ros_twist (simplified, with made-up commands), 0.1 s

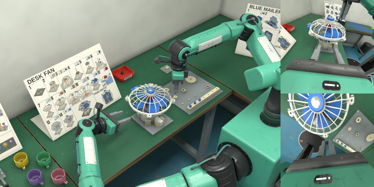R 507 -32 185, 0 0 -100, 69 -72 0, 10. L 588 210 114, -3 -96 -26, -100 3 1, 44. Base. Camera -219 899 1168, 54 -53 -65, -69 -72 1

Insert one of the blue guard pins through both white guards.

right_twist: {linear: {x: 0.003, y: 0.023, z: -0.071}, angular: {x: 0.00, y: 0.00, z: 0.00}}
right_gripper: {position: 0.000}
left_twist: {linear: {x: 0.000, y: -0.068, z: -0.027}, angular: {x: 0.02, y: 0.02, z: 0.01}}
left_gripper: {position: 0.044}
cmd_vel: {linear: {x: 0.000, y: 0.000}, angular: {z: 0.00}}
